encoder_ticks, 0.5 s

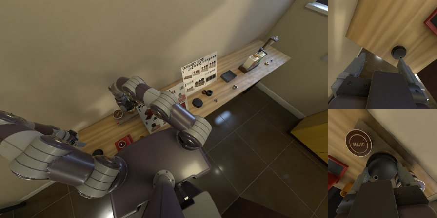R joints -30 71 12 51 0 47 -30, 522 82 154, 0 0 -100, 87 -49 0, 79. L joints 40 49 18 93 1 19 -98, 371 451 164, 1 0 -100, -83 -55 0, 94. Torso joints 877. Base. Camera 1 -22 933, 42 -19 -89, -40 -91 0
1703,2851,2184,2625,2046,2578,1705,79,2507,2607,2255,3107,2065,2266,930,94,877,0,0,2048

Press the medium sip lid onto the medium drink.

1723,2888,2191,2609,2043,2553,1687,75,2507,2609,2255,3105,2065,2267,930,94,877,0,0,2048
